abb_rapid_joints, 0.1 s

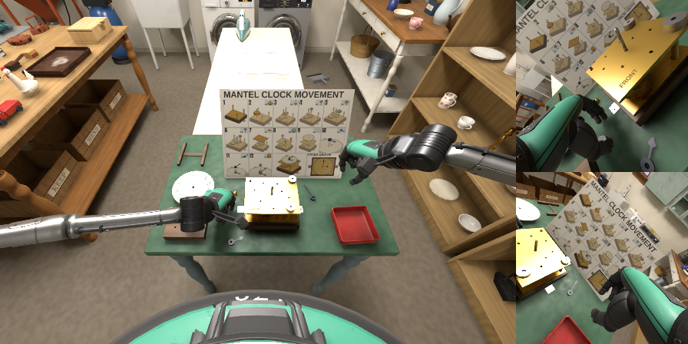R joints 47 76 -68 122 50 -46 36, 428 -240 1035, 1 1 -100, 94 34 1, 17, tips 15 24 124, 15 69 125, 6 44 74, -9 40 66, -22 39 59. L joints 48 48 -93 111 10 -55 76, 386 99 886, 1 1 -100, -97 25 0, 36, tips 15 -21 124, 23 -72 125, 6 -72 125, -10 -40 66, -22 -39 60. Torso joints 435. Base. Head 0 52. Camera 77 0 1488, 62 0 -78, 0 -100 0
T_ROB_R: MoveAbsJ [47.2,76.2,-67.6,121.6,50.2,-45.7,35.8], vmax, fine, tool0;
T_ROB_R: g_MoveTo 17.1;
T_ROB_R: Set_thumb [15.0,24.2,123.9];
T_ROB_R: Set_index [14.9,69.1,125.1];
T_ROB_R: Set_middle [5.9,43.6,73.8];
T_ROB_R: Set_ring [-9.5,39.9,65.8];
T_ROB_R: Set_little [-21.6,38.9,59.3];
T_ROB_L: MoveAbsJ [47.6,47.6,-93.1,110.7,10.2,-54.8,75.5], vmax, fine, tool0;
T_ROB_L: g_MoveTo 35.7;
T_ROB_L: Set_thumb [15.1,-21.3,124.0];
T_ROB_L: Set_index [23.5,-72.0,125.4];
T_ROB_L: Set_middle [6.3,-72.1,125.3];
T_ROB_L: Set_ring [-9.7,-40.4,65.7];
T_ROB_L: Set_little [-21.7,-39.5,59.5];
Set_torso [435.2];
Set_base [0.0,0.0,0.0];
Set_head [0.1,51.5];

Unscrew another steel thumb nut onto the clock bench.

T_ROB_R: Set_thumb [15.0,24.0,123.9];
T_ROB_R: Set_index [14.7,68.8,125.0];
T_ROB_R: Set_middle [5.7,43.8,74.2];
T_ROB_R: Set_ring [-9.5,39.8,65.5];
T_ROB_R: Set_little [-21.4,39.1,58.9];
T_ROB_L: MoveAbsJ [49.2,49.3,-92.0,114.5,12.9,-57.2,74.0], vmax, fine, tool0;
T_ROB_L: g_MoveTo 35.6;
T_ROB_L: Set_thumb [15.2,-21.3,124.0];
T_ROB_L: Set_index [23.4,-72.3,124.9];
T_ROB_L: Set_middle [6.2,-71.9,125.2];
T_ROB_L: Set_ring [-9.8,-40.5,66.1];
T_ROB_L: Set_little [-21.6,-39.5,59.6];
Set_base [-0.1,0.0,0.0];
Set_head [0.0,51.5];
